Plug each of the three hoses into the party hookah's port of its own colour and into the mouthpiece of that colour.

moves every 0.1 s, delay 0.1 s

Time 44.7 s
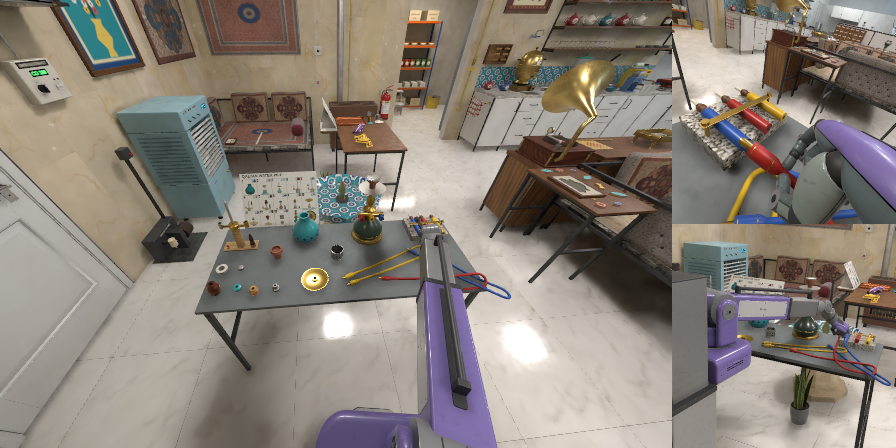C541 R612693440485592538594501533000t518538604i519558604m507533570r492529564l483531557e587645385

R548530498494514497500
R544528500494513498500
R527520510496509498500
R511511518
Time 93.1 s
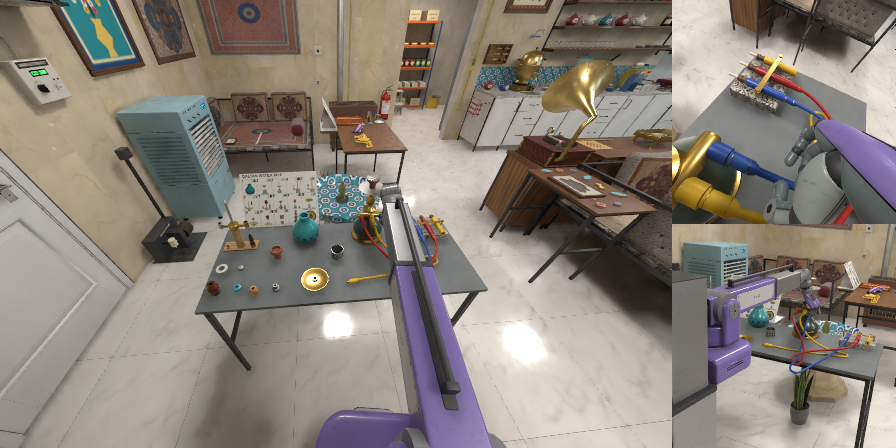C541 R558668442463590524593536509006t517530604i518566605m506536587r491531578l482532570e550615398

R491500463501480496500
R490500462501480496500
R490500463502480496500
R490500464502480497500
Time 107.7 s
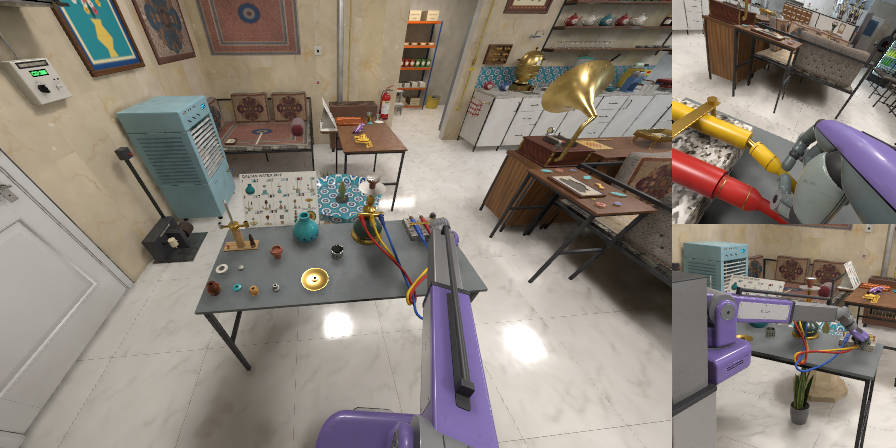C541 R637703451495594534600502509000t517538603i519558606m507533570r492529564l483531557e603652405

R511497502499486500500
R511497503499486500500i506478480
R511497504499486500500
R510497505499487500500
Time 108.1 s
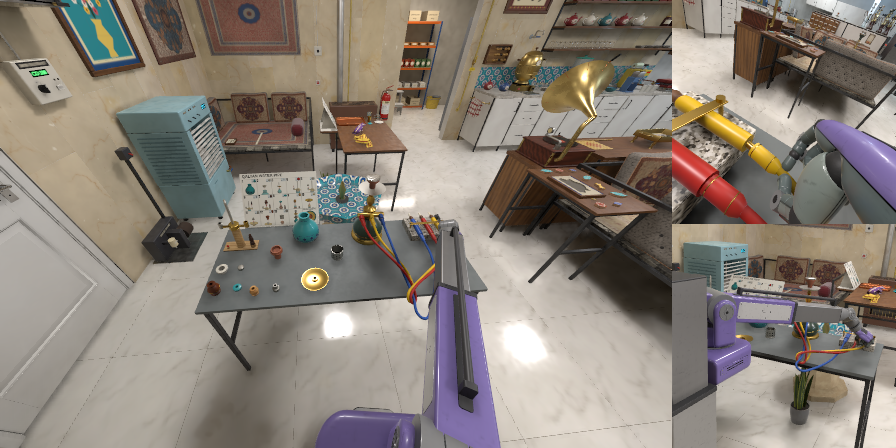C541 R640702452489595531596503527000t517538603i519558606m507532570r492529564l483531557e610651403

R506498506499491500500
R503498508
R501498508
R500498508
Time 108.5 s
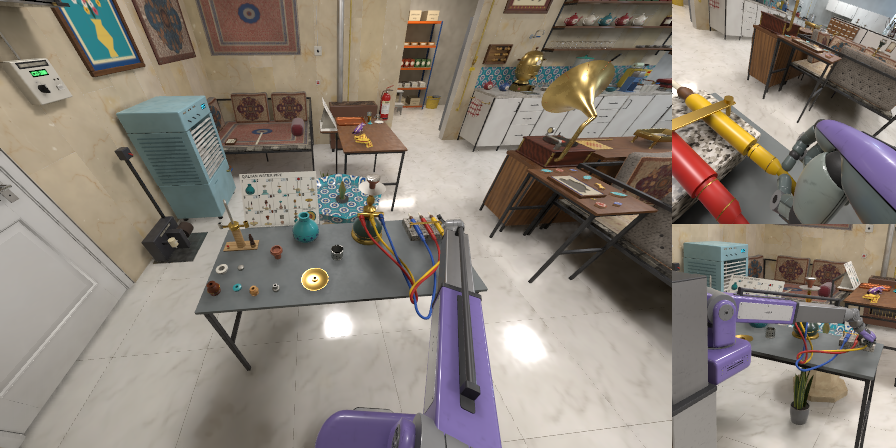C541 R642702453487595529594503533000t517538603i519558606m507532570r492529564l483531557e613651404

R499499508
R499498509
hold
R500498504
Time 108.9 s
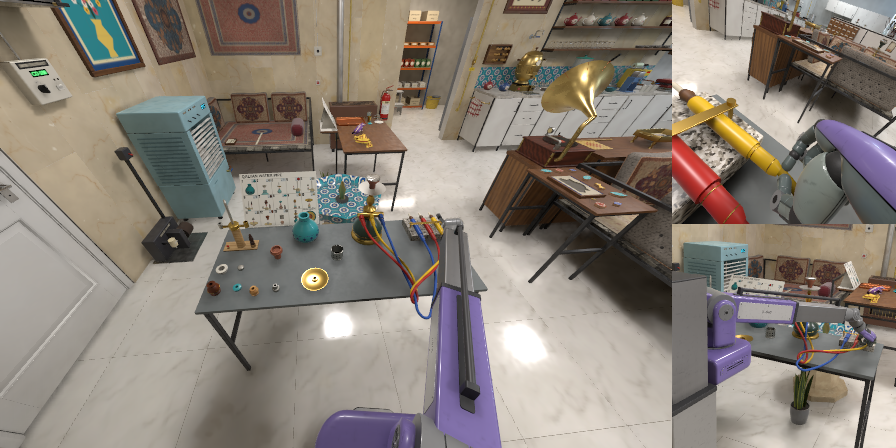C541 R642702455487595529594503533000t517538603i519558606m507532570r492529564l483531557e613651405

R500498501
R500498499
R500498497
R501498496
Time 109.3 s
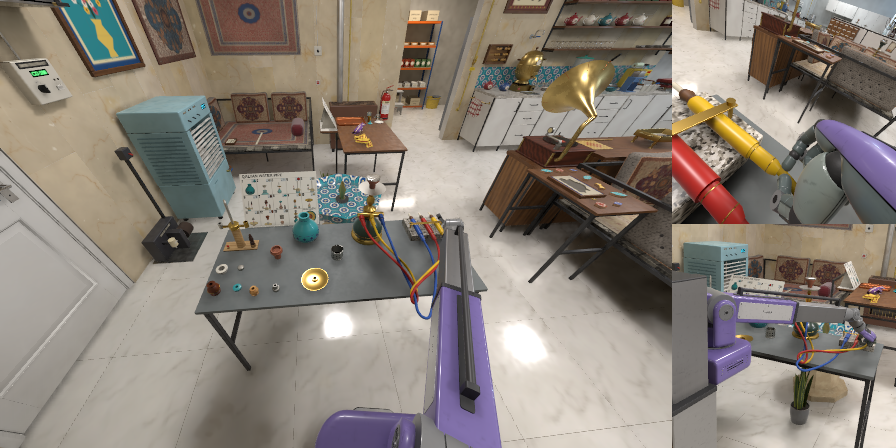C541 R641702454487595529594503534000t517538603i519558606m507532570r492529564l483531557e613651404

R501498497
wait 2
R501498499
R500498500i506478482
R500498500t503515491i504484487m500500503r499500502l500500502
R501498500t501503498i501496495m500501510r499501507l500500509
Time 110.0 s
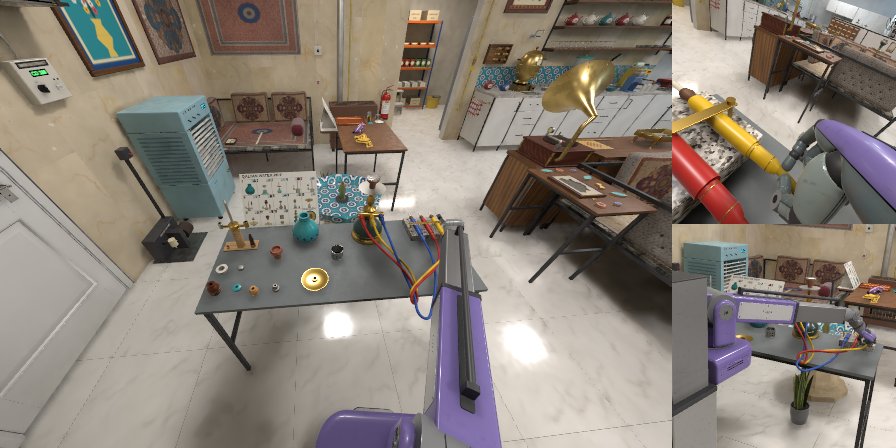C541 R641702453487595529594503534000t517538603i519558606m507532570r492529565l483531557e613651404

Rt501494501i499506499m499502512r499500509l499501509
Rt501492501i499508499r500502510l499501511
Rt501491501l500501507
Rt500495500m500501503r500501503
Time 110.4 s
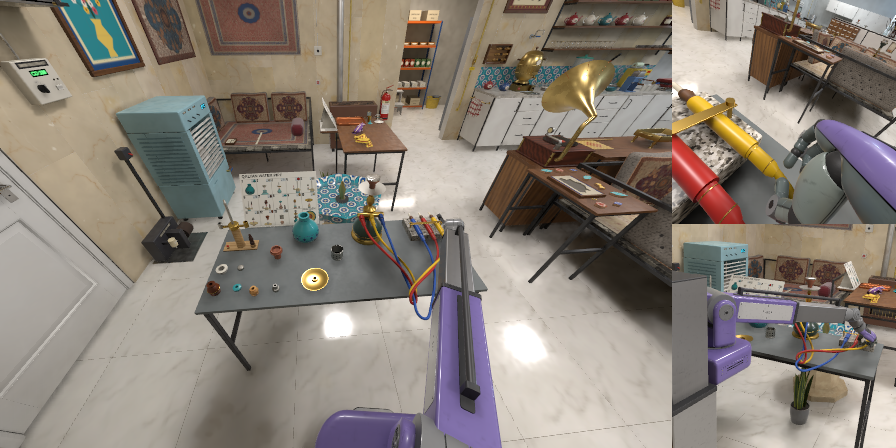C541 R642702454487595529594503534005t518530604i518565604m506534582r492531576l482532568e613650404

Rt500499500i500501501m500501503r500501502l500501502
R499497499m500501503
R501489496t500502500m500501503
R502479493t500499500i500502500m500501503
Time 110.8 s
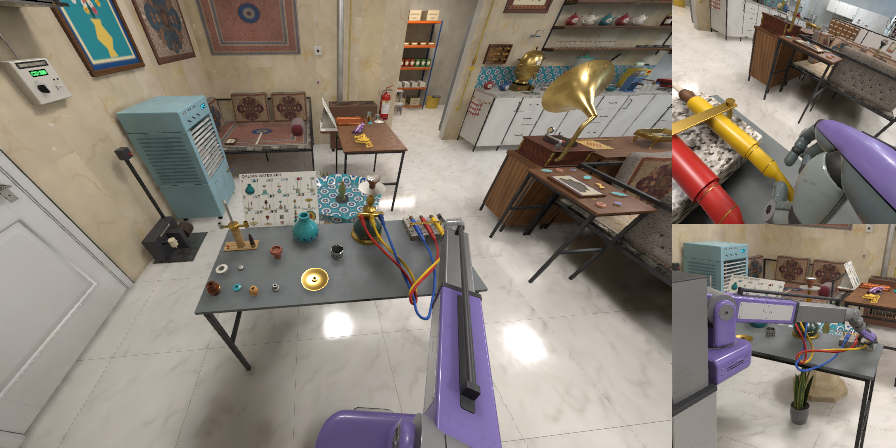C541 R642701454487595529594503534007t518529604i518566605m506535585r492531578l482532570e613649403

R503467492t500498500m500501502
R501459495
R499453500t499496500i499504500
R497454504t499498500i499501500
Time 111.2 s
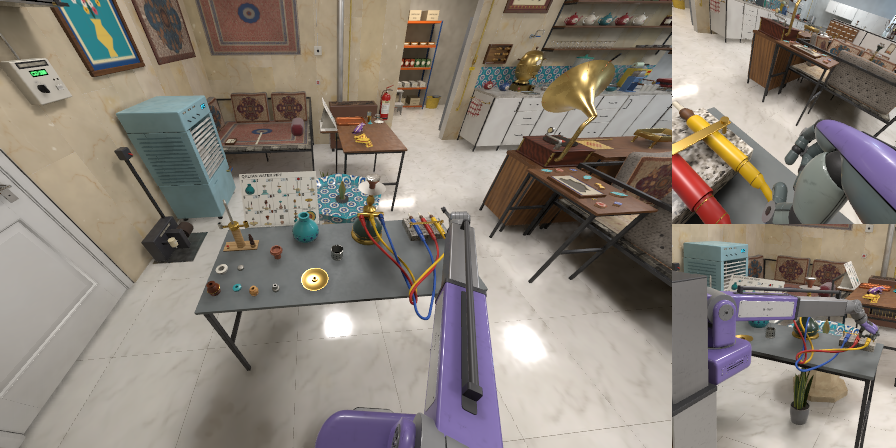C541 R642686452487595529594503534011t518527604i518569605m506536587r492532578l482532570e614637402

R497462505t499496500i499504500
R498473503t499494501i499506500
R499485501t499493502i499508500
hold
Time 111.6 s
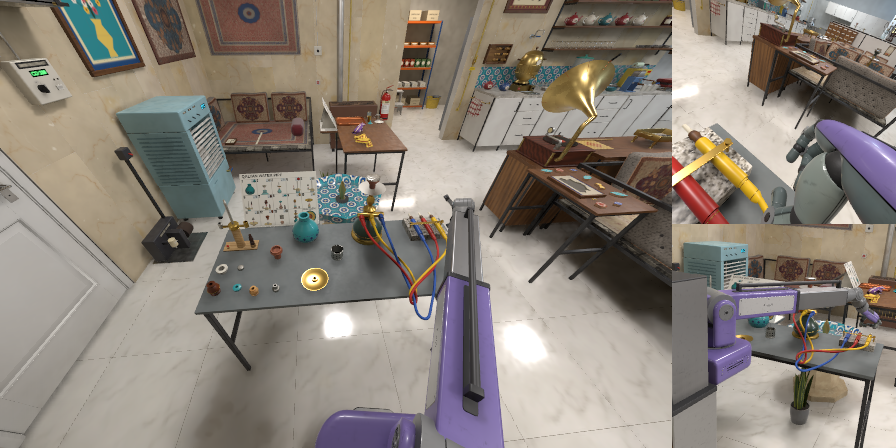C541 R642675453487595529594503534020t516521605i517575605m506536587r492532578l482532570e613627403

hold
Rt500499500
hold
hold
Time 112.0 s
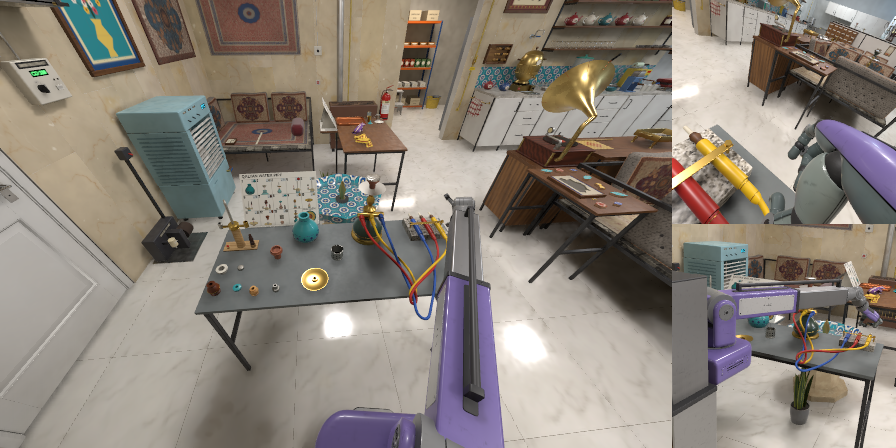C541 R641675454487595529594503534024t516518606i516578605m506536587r492532578l482532570e613627403

hold
hold
hold
hold
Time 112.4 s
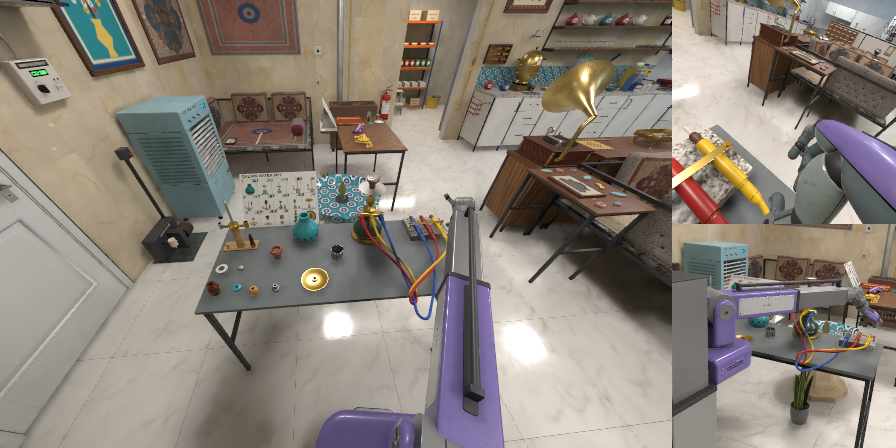C541 R642675454487595529594503534024t516518606i516578605m506536587r492532578l482532570e613627403

done
